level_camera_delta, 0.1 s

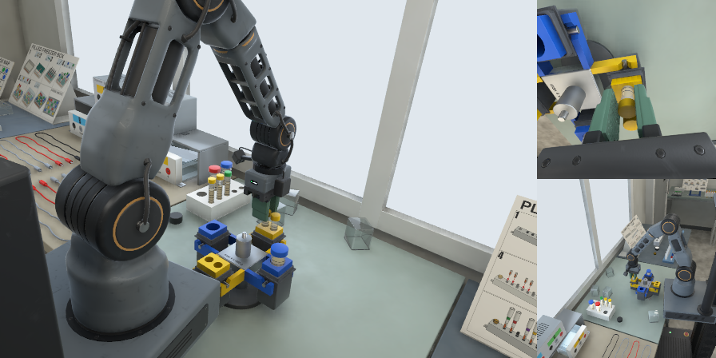R 32 434 746, 0 100 0, 60 0 80, 21. Base. Camera 591, 4 43 90, 100 -9 0

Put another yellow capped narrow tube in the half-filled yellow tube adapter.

R500501500500500500511 B500500500
